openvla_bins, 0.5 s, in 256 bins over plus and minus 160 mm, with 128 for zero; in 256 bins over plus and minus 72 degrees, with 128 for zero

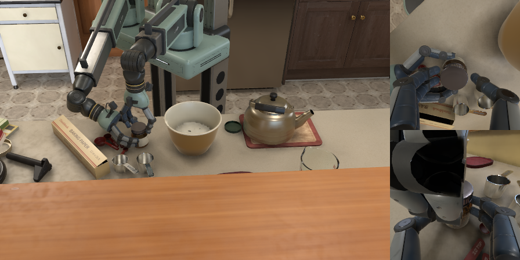R -196 19 1374, 88 48 0, -32 58 -75, 49, tips 0 -32 144, 12 35 146, -12 34 147. L -188 -14 1346, -1 79 61, 84 33 -42, 58, tips 0 38 145, 12 -36 146, -12 -38 147. Camera 895, 1 -79 -61

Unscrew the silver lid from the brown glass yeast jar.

128 128 128 128 128 128 69 128 128 128 128 128 128 128 128 128 128 128 128 128 156 150 119 128 127 129 128 130 129 128 129 128
